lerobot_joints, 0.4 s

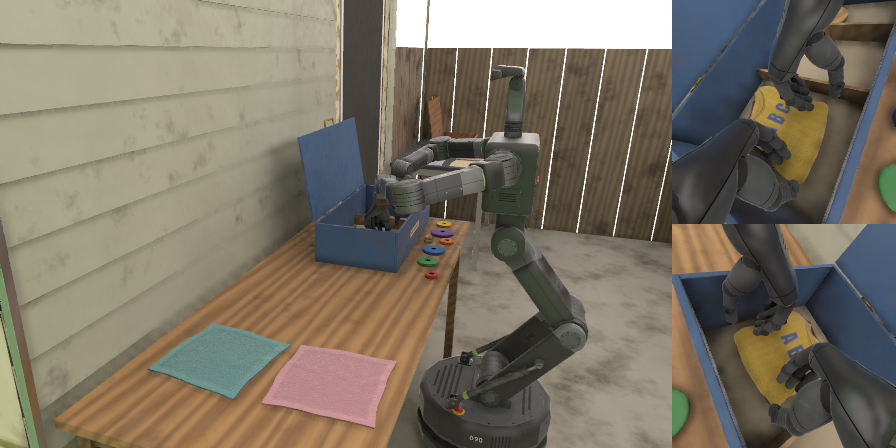R joints 83 31 -96 103 72 -58 44, 427 -21 908, -29 0 -96, 78 58 -24, 28, tips 15 26 124, 21 68 125, 4 69 125, -13 69 122, -27 70 109. L joints 79 43 -91 107 74 -59 35, 426 98 908, -29 0 -96, -79 57 24, 28, tips 15 -26 125, 21 -68 125, 4 -68 125, -13 -69 121, -28 -70 110. Torso joints 326. Base. Camera -66 1949 1572, 33 -89 -31, -94 -35 1
{"right_j1.pos": 83.0, "right_j2.pos": 30.9, "right_j3.pos": -95.9, "right_j4.pos": 103.0, "right_j5.pos": 72.2, "right_j6.pos": -58.3, "right_j7.pos": 44.0, "right_grip.pos": 29, "right_thumb_x.pos": 14.7, "right_thumb_y.pos": 25.6, "right_thumb_z.pos": 124.1, "right_index_x.pos": 21.1, "right_index_y.pos": 67.9, "right_index_z.pos": 125.1, "right_middle_x.pos": 3.8, "right_middle_y.pos": 68.5, "right_middle_z.pos": 125.4, "right_ring_x.pos": -12.7, "right_ring_y.pos": 68.9, "right_ring_z.pos": 121.6, "right_little_x.pos": -27.4, "right_little_y.pos": 70.2, "right_little_z.pos": 109.2, "left_j1.pos": 79.1, "left_j2.pos": 43.3, "left_j3.pos": -91.1, "left_j4.pos": 107.4, "left_j5.pos": 74.1, "left_j6.pos": -59.3, "left_j7.pos": 34.7, "left_grip.pos": 29, "left_thumb_x.pos": 14.8, "left_thumb_y.pos": -25.6, "left_thumb_z.pos": 124.6, "left_index_x.pos": 20.9, "left_index_y.pos": -68.0, "left_index_z.pos": 125.1, "left_middle_x.pos": 4.3, "left_middle_y.pos": -68.5, "left_middle_z.pos": 125.3, "left_ring_x.pos": -12.7, "left_ring_y.pos": -68.6, "left_ring_z.pos": 121.3, "left_little_x.pos": -27.5, "left_little_y.pos": -70.1, "left_little_z.pos": 109.6, "t1.pos": 325.5, "forward.pos": 0.0, "left.pos": 0.0, "turn_left.pos": 0.0}

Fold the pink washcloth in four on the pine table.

{"right_j1.pos": 88.1, "right_j2.pos": 32.4, "right_j3.pos": -93.5, "right_j4.pos": 106.6, "right_j5.pos": 72.3, "right_j6.pos": -61.4, "right_j7.pos": 45.4, "right_grip.pos": 30, "right_thumb_x.pos": 14.7, "right_thumb_y.pos": 24.6, "right_thumb_z.pos": 124.1, "right_index_x.pos": 21.1, "right_index_y.pos": 68.9, "right_index_z.pos": 125.1, "right_middle_x.pos": 3.8, "right_middle_y.pos": 68.7, "right_middle_z.pos": 125.4, "right_ring_x.pos": -12.6, "right_ring_y.pos": 70.0, "right_ring_z.pos": 121.6, "right_little_x.pos": -27.5, "right_little_y.pos": 71.9, "right_little_z.pos": 109.2, "left_j1.pos": 84.6, "left_j2.pos": 44.9, "left_j3.pos": -89.2, "left_j4.pos": 110.7, "left_j5.pos": 74.6, "left_j6.pos": -61.9, "left_j7.pos": 36.0, "left_grip.pos": 31, "left_thumb_x.pos": 14.8, "left_thumb_y.pos": -24.6, "left_thumb_z.pos": 124.6, "left_index_x.pos": 20.9, "left_index_y.pos": -69.0, "left_index_z.pos": 125.1, "left_middle_x.pos": 4.3, "left_middle_y.pos": -69.6, "left_middle_z.pos": 125.3, "left_ring_x.pos": -12.7, "left_ring_y.pos": -69.6, "left_ring_z.pos": 121.3, "left_little_x.pos": -27.5, "left_little_y.pos": -71.7, "left_little_z.pos": 109.6, "t1.pos": 325.0, "forward.pos": 0.0, "left.pos": 0.2, "turn_left.pos": 0.0}
